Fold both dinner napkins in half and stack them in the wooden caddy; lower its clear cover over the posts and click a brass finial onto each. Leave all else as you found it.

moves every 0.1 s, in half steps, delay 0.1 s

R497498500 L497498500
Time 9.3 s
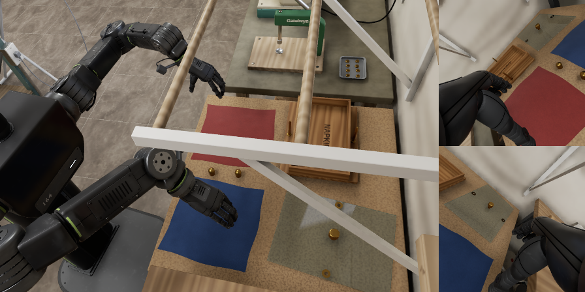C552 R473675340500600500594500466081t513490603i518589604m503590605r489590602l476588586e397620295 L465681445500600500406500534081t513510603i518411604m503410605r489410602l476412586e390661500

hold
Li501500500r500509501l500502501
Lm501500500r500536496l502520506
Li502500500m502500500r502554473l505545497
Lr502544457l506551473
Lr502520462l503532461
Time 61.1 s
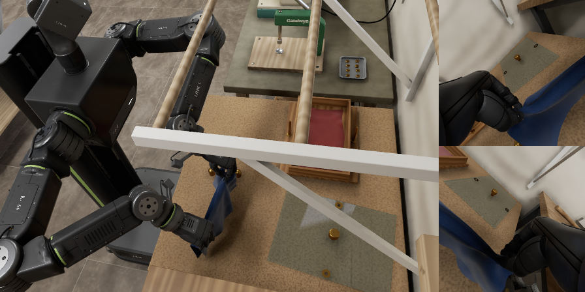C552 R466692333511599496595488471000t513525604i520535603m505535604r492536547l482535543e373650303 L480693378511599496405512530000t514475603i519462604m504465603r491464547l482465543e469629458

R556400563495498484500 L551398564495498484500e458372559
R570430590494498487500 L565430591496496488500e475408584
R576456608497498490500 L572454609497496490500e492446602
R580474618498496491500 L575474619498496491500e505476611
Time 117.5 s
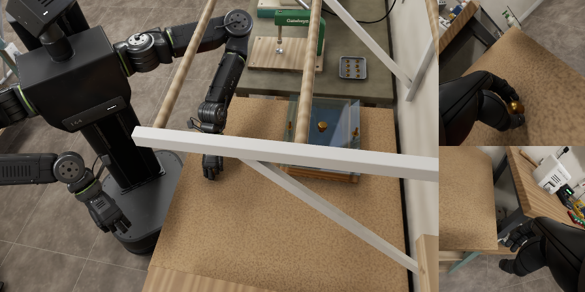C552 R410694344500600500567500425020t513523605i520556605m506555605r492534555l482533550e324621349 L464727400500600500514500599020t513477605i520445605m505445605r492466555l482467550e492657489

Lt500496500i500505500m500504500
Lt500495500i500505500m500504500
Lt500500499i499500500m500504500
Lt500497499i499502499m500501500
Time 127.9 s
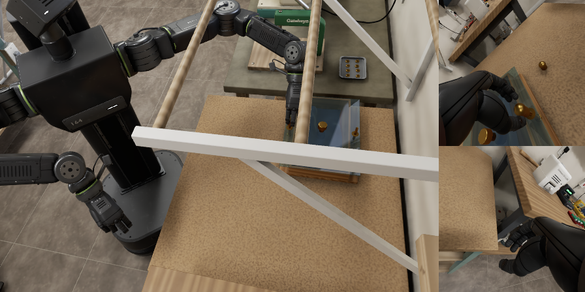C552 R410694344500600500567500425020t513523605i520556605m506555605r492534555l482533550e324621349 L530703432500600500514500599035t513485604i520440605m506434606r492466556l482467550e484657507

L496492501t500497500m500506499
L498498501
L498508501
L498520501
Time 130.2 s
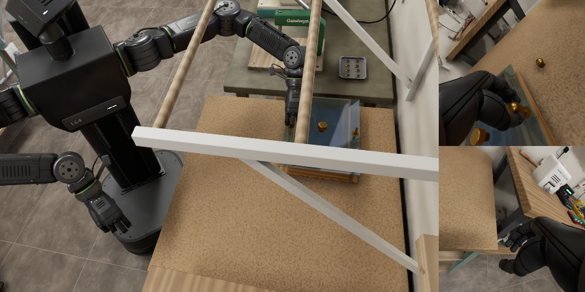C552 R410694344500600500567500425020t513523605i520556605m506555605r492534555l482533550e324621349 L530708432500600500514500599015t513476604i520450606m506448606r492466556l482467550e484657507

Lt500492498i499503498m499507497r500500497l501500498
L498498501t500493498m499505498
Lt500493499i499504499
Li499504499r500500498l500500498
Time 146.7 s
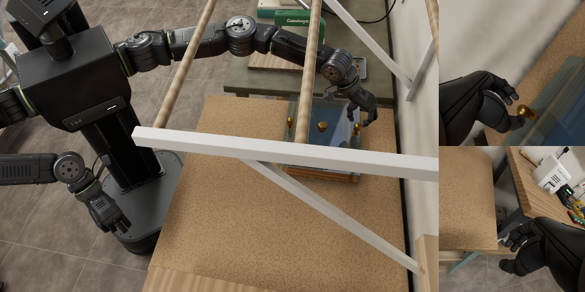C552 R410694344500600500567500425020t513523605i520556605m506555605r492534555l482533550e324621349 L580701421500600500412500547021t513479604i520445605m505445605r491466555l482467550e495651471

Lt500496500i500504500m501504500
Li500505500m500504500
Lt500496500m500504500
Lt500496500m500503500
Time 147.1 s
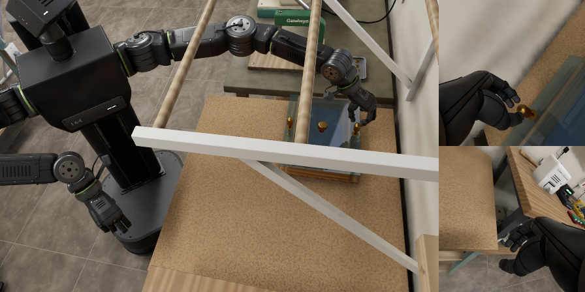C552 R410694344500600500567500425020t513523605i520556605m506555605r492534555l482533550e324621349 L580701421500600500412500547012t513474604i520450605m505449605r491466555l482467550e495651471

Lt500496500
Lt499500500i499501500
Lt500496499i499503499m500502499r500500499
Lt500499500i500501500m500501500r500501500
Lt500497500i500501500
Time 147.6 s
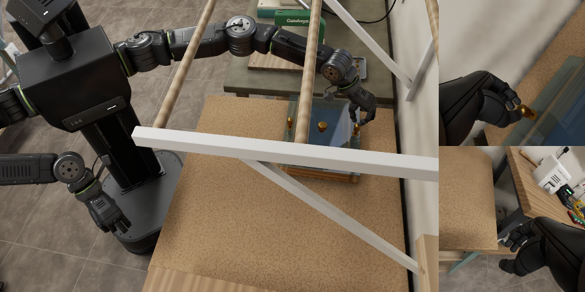C552 R410694344500600500567500425020t513523605i520556605m506555605r492534555l482533550e324621349 L580701421500600500412500547004t513469604i520453605m506453605r491466555l482467550e495651471

Lt501494498i500503499m499502499r500500499l500500499
Lt500499500i500499500m500500501r500499500l500500501
Lt500501501m500499501r500500501l500500501
Lr500500501
L498504501
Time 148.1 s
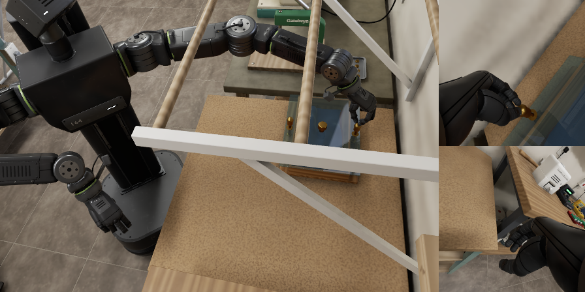C552 R410694344500600500567500425020t513523605i520556605m506555605r492534555l482533550e324621349 L580701421500600500412500547003t513468604i520453605m505453605r491466556l482467550e495651471

L498512501
L498516501
L498514501
L497514500
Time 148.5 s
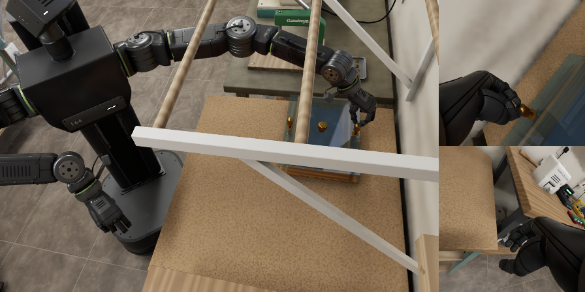C552 R410694344500600500567500425020t513523605i520556605m506555605r492534555l482533550e324621349 L580703421500600500412500547004t513469605i520452605m505453605r491466556l482467550e496652470

L496516501
L496520501
L497522503
L497522503
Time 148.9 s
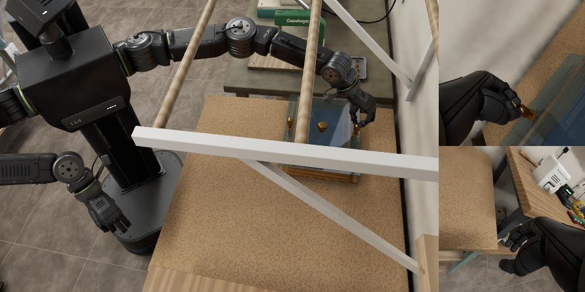C552 R410693344500600500567500425020t513523605i520556605m506555605r492534555l482533550e324621349 L580703421501600499412501547004t513469605i520452605m505453603r491466556l482467550e496652470

hold
Lt500500499m500498503
Lm500498504
hold
Lm501497503
L496514501t500501500i500499500m501496503
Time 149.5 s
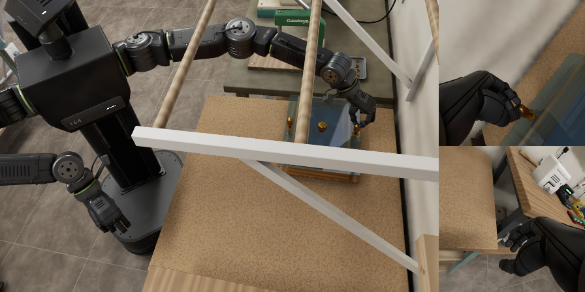C552 R409694344500600500567500425020t513523605i520556605m506555605r492534555l482533550e324621349 L580704421501600500412501547005t513470604i520452605m505453602r491466556l482467550e496652470

L496506501t500505500i500494500m501492503
L496498501501500504500t500510500i501490500m500488503
L497488500t500511500i500489500m500487503
L497484500503500503500m500487503
L497482503501500502500m500495500
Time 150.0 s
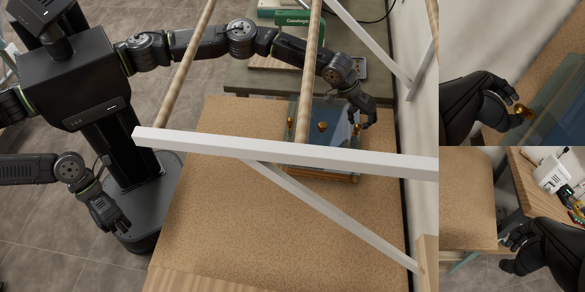C552 R410694344500600500567500425020t513523605i520556605m506555605r492534555l482533550e324621349 L580704421499600500412499547025t513479604i520442605m505442605r491466556l482467550e496652469

Lm500499500
Lm500501500
L497504500
L497516500
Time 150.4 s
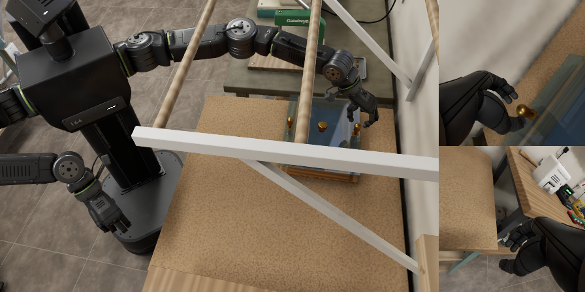C552 R410693344500600500567500425020t513523605i520556605m506555605r492534555l482533550e324621349 L580702421499600501412498547029t513482604i520440605m505439605r491466556l482467550e496652469

Re502502499 L497526500e500504490
L496530501
L497526503
L497516503
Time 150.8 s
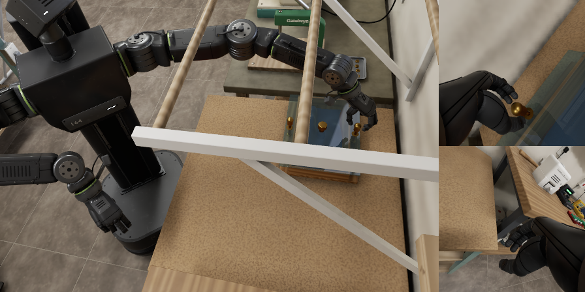C552 R410694344500600500567500425020t513523605i520556605m506555605r492534555l482533550e324621349 L580707421499600501412498547029t513482604i520440605m505440605r491466556l482467550e496653468

hold
hold
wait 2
Lt500496500i500504500m500505500
hold
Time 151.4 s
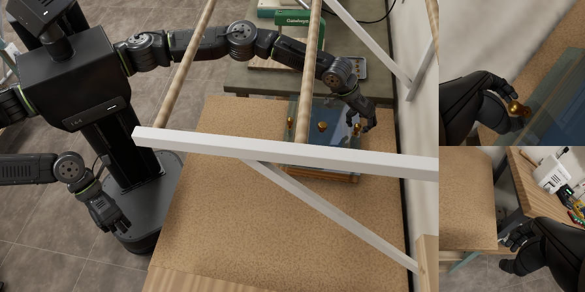C552 R410694344500600500567500425020t513523605i520556605m506555605r492534555l482533550e324621349 L580708421499600501412499547029t513482604i520440605m505440605r491466556l482467550e496653468

Li500505500m500505500
Lt500497500i500505500m500505500
Li500505500m500505500
Lt500497500i500505500m500505500
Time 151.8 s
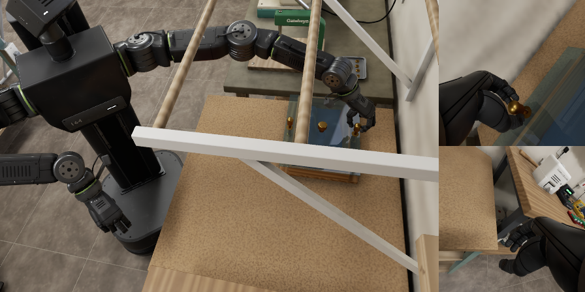C552 R410694344500600500567500425020t513523605i520556605m506555605r492534555l482533550e324621349 L580708421499600501412498547020t513478604i520445605m505446605r491466556l482467550e496653468

Lt500497501i500505500m500505500
Lt500497501i500500499m500500499
Lt500499500i500502499m500502499
Lt500494498i499504499m500504498r500500498l500500498
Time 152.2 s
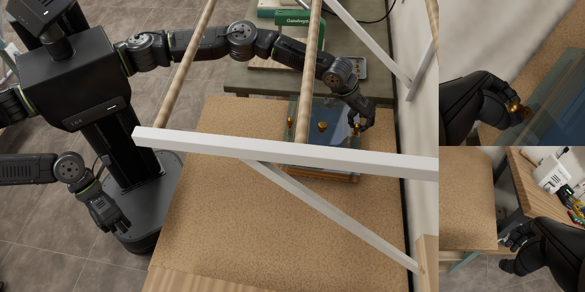C552 R410694344500600500567500425020t513523605i520556605m506555605r492534555l482533550e324621349 L580708421499600501412498547014t513476605i520448605m505448605r491466556l482467550e496653468

Lt501490496i499506498m500507497
Li499506498r500500497l501500498
Lt501489497i499507498m499507498l501500498
Lr500500498
Lr500500498l500500498
Lr500500498l500500498
hold
Lr500500498l500499498
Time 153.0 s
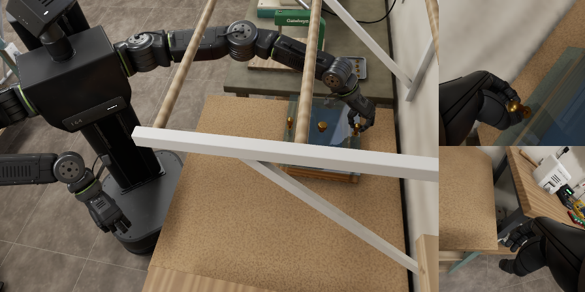C552 R410694344500600500567500425020t513523605i520556605m506555605r492534555l482533550e324621349 L580708421499600501412499547011t513474604i521450605m504450606r492466551l482467546e496653468

hold
L496494501
L496490501r500499498l500499498
hold
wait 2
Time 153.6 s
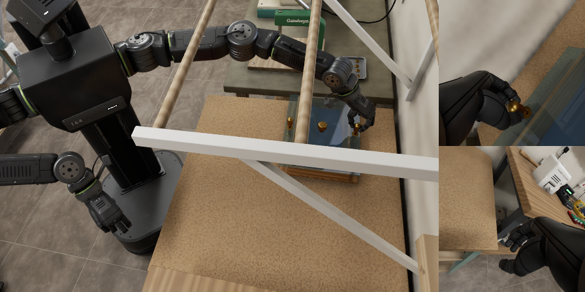C552 R410694344500600500567500425020t513523605i520556605m506555605r492534555l482533550e324621349 L580708421499600501412498547012t513475604i521450605m504450606r492465548l482465543e496653468

Lt500494498i499503499m500503498
Lt500499500i500500499m500501500
Lt500501500i500499500m500499500
Lt500501500i500498500m500498500
Lt500502499i500498500m500498499
Lt500502500i500498500m500498500
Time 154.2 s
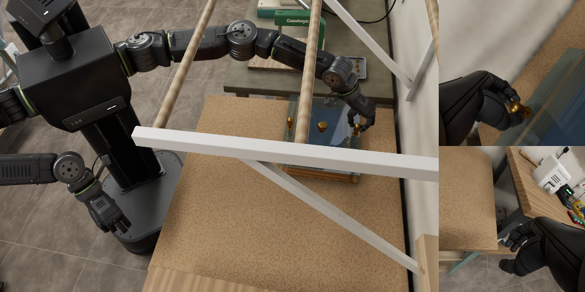C552 R410694344500600500567500425020t513523605i520556605m506555605r492534555l482533550e324621349 L580707421499600501412499547017t513477604i521447605m504447606r492465548l482465543e496653468

Lt500508500i500490500m500490499r500500503l500502502
Lt500513500i499486500m500484499r500501503l500502505
Lt500516500i499483500m500482499l500500504
Lt500514500i499486500m501485500r500500504l501500502
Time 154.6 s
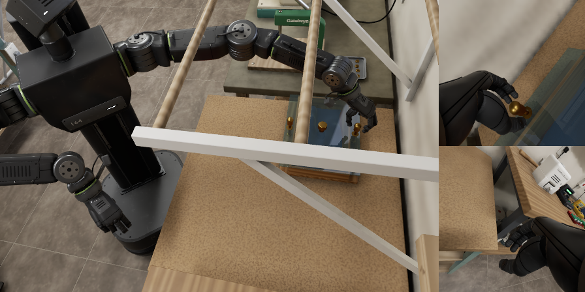C552 R410694344500600500567500425020t513523605i520556605m506555605r492534555l482533550e324621349 L580707421499600501412499547038t513486604i520436606m505435605r492466550l482467546e496653468

Lt500508500m501492500r500500504l500500501
Ll500500501
Ll500500501
Lr500500501l500500501
Lr500500501l501501502
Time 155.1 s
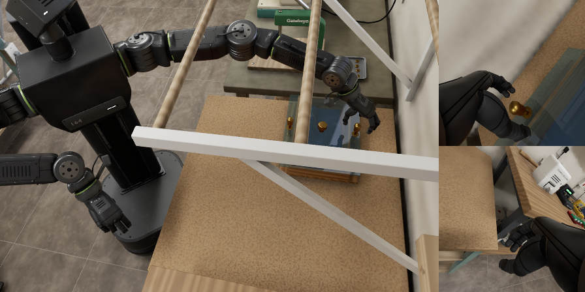C552 R410694344500600500567500425020t513523605i520556605m506555605r492534555l482533550e324621349 L580707421499600501412498547060t512497604i520425606m505425605r492466555l482467549e496653468

Ll500500501
L496488501l500500501
L496474501l500500501
L494452502
L491434502
L472426507
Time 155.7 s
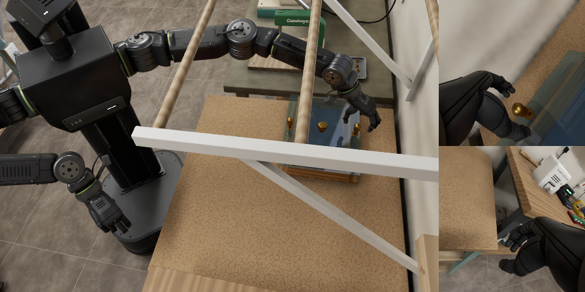C552 R410694344500600500567500425020t513523605i520556605m506555605r492534555l482533550e324621349 L580704421499600501412499547060t512497604i520425606m505425605r492466555l482467550e496652469

L444432514
L414446523
L387460529
L370468533
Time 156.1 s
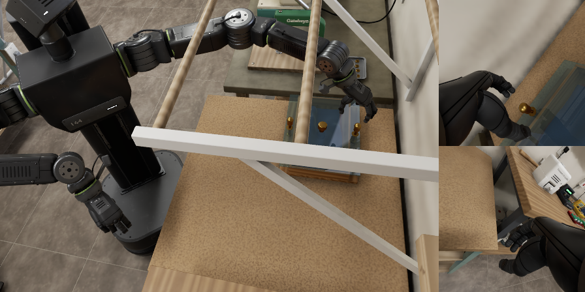C552 R410694344500600500567500425020t513523605i520556605m506555605r492534555l482533550e324621349 L571693423499600501412499547060t512497604i520425606m505424605r492466555l482467550e493650485

L363472533
L360472533
L361472535e458544582
L360474536e460540571
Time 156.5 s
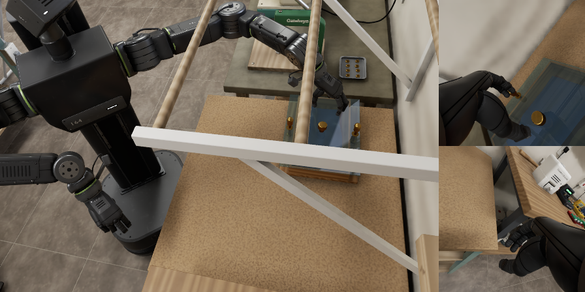C552 R410694344500600500567500425020t513523605i520556605m506555605r492534555l482533550e324621349 L550689427500600500412500547060t512497604i520425606m505424605r492466555l482467550e487656502

L361474535e459526567
L363476533e459506561
L367476532e458490559
L383480530e464482547
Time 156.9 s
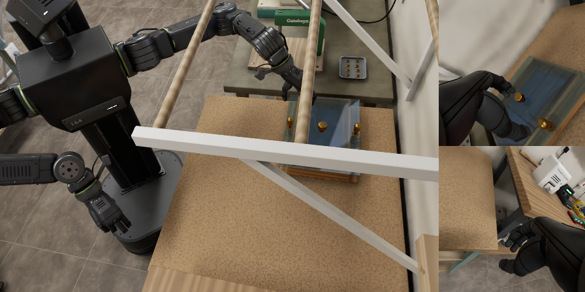C552 R410694344500600500567500425020t513523605i520556605m506555605r492534555l482533550e324622349 L528685433500600500412500547060t512497604i520425606m505424605r492466555l482467550e479659513

L406484524e470476537
L436490516e480480526
hold
hold
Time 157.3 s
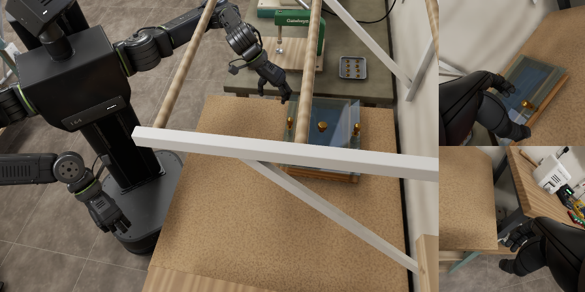C552 R410694344500600500567500425020t513523605i520556605m506555605r492534555l482533550e324622349 L514682436500600500412500547060t512497604i520425606m505424605r492466555l482467550e475656519

hold
hold
hold
hold
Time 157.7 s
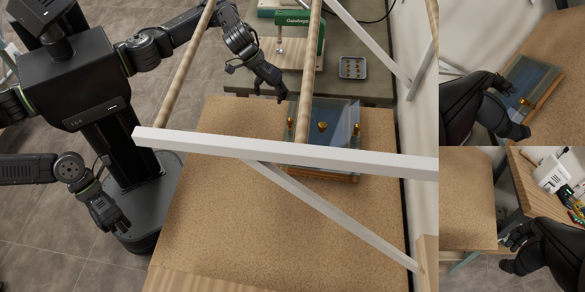C552 R410694344500600500567500425020t513523605i520556605m506555605r492534555l482533550e324622349 L513682436499600501412499547060t512497604i520425606m505424605r492466555l482467550e475656519

hold
hold
hold
hold
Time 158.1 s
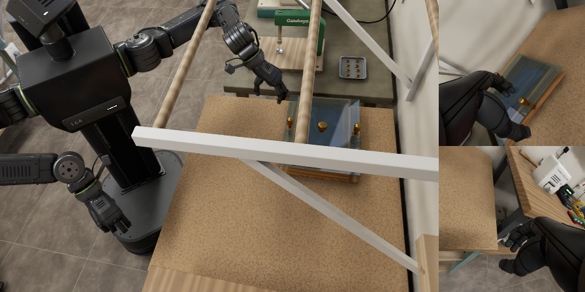C552 R410694344500600500567500425020t513523605i520556605m506555605r492534555l482533550e324622349 L513682436499600501412498547060t512497604i520425606m505424605r492466555l482467550e475656519

hold
hold
hold
hold
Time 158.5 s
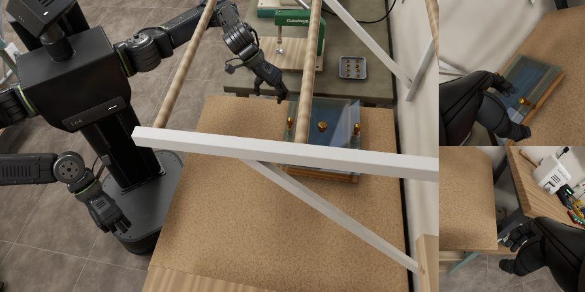C552 R410694344500600500567500425020t513523605i520556605m506555605r492534555l482533550e324622349 L513682436499600501412498547060t512497604i520425606m505424605r492466555l482467550e475656519

done
